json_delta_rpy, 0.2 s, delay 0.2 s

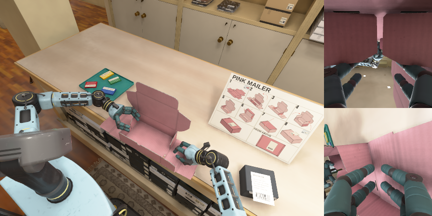R 460 -169 935, 12 72 -68, -16 -66 -73, 11, tips 19 -14 131, 19 13 131, -19 13 131, -19 -13 131. L 438 94 989, 4 -97 -22, 100 4 0, 62, tips 18 39 131, 19 -39 131, -19 -40 131, -19 40 131. Base. Camera 78 -310 1701, 55 36 -75, 56 -83 2

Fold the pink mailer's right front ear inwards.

{"right": {"position": {"x": -51.1, "y": -6.9, "z": 4.4}, "rotation": {"roll": 3.7, "pitch": -0.3, "yaw": 2.4}, "grip": 0.10}, "left": {"grip": 0.60}}
